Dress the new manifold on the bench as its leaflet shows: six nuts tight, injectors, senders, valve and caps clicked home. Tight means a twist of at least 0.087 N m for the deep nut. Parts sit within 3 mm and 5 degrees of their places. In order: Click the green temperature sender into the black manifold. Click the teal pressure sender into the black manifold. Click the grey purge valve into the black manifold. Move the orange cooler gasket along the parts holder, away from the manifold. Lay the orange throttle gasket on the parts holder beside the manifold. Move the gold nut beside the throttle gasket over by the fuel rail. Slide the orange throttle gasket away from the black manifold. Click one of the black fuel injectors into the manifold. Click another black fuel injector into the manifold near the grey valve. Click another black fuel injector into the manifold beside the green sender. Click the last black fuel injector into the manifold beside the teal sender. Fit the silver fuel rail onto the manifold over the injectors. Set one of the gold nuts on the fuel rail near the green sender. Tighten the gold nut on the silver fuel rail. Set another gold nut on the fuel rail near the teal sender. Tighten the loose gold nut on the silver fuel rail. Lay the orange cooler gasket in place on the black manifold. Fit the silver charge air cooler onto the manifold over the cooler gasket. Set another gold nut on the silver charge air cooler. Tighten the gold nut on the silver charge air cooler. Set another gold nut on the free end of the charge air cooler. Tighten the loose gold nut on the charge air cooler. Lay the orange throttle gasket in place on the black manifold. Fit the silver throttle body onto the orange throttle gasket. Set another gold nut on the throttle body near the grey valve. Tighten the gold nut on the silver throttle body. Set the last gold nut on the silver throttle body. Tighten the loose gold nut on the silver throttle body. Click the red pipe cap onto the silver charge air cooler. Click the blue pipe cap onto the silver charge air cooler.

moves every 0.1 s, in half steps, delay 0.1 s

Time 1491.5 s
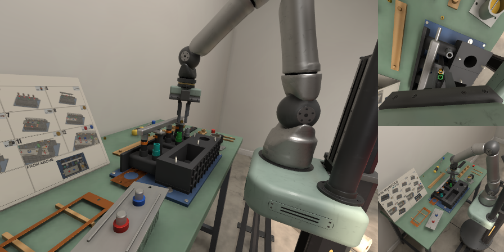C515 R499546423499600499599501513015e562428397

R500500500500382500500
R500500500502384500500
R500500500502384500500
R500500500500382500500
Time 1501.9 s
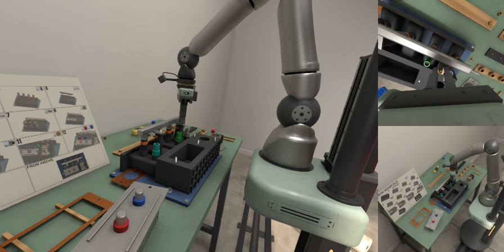C515 R499547423501600500477500597015e562428400

R500500500500402500500
R500500500500424500485
R500500500500456500500
hold
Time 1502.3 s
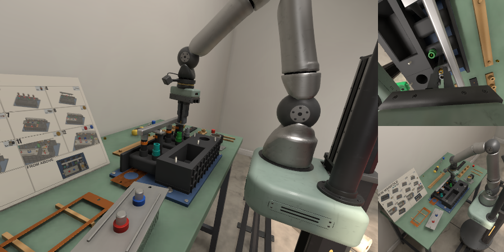C515 R499547423501600500422501563009e562428401

R500500500502498500500
R500500500502506500500
R500500500500538500500
R500500500500572500500
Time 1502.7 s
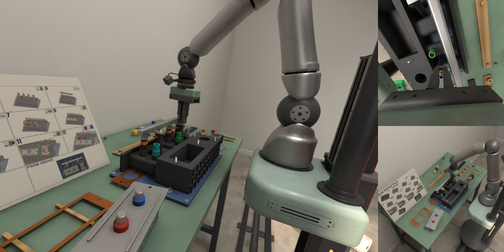C515 R499547423501600501424500565009e563428401

R500500500500596500500
R500500502500606500500
R500500502500610500500
R500500502500612500500
